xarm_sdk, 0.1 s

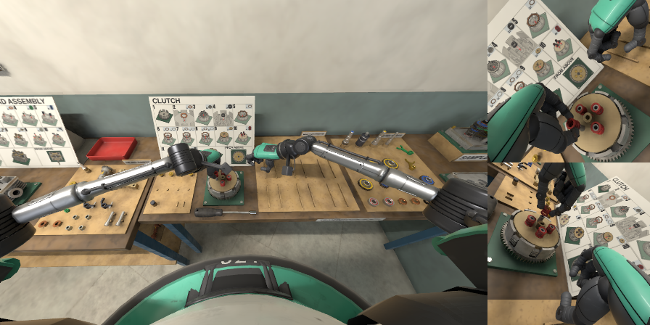R 468 -78 72, 8 16 -98, 46 87 18, 14, tips 17 26 106, 17 68 108, 6 43 74, -10 40 66, -21 39 60. L 428 82 102, 0 -1 -100, -95 30 0, 5, tips 15 -33 124, 15 -62 125, 7 -44 64, -10 -42 58, -22 -41 52. Base. Head -3 51. Camera 80 -4 594, 62 -3 -78, -5 -100 0
right.set_servo_cartesian([467.9, -78.1, 72.4, 169.6, -0.1, 152.3])
right.set_gripper_position(127)
right.move_thumb(17.0, 26.3, 106.5)
right.move_index(17.3, 67.8, 108.0)
right.move_middle(6.1, 43.5, 73.9)
right.move_ring(-9.5, 40.3, 65.7)
right.move_little(-21.2, 38.8, 59.8)
left.set_servo_cartesian([427.7, 82.2, 101.6, -179.9, -0.3, -107.4])
left.set_gripper_position(43)
left.move_thumb(15.0, -33.2, 123.9)
left.move_index(15.4, -61.7, 125.0)
left.move_middle(6.9, -44.3, 64.4)
left.move_ring(-10.4, -41.7, 57.6)
left.move_little(-21.5, -40.9, 52.1)
base.move(0.0, 0.0, 0.0)
head.move(-2.9, 50.9)

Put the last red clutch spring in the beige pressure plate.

right.move_thumb(17.0, 26.4, 106.5)
right.move_index(16.9, 67.6, 108.1)
right.move_middle(6.1, 43.8, 73.7)
right.move_ring(-9.5, 40.4, 65.8)
right.move_little(-21.0, 38.8, 59.9)
left.set_servo_cartesian([428.2, 82.3, 100.4, -178.5, 0.1, -107.4])
left.set_gripper_position(0)
left.move_thumb(15.1, -38.8, 122.5)
left.move_index(16.3, -55.0, 123.2)
left.move_middle(6.9, -44.3, 64.3)
left.move_ring(-10.4, -41.1, 58.0)
left.move_little(-21.1, -40.9, 51.9)
base.move(0.1, 0.1, 0.0)
head.move(-3.0, 50.8)
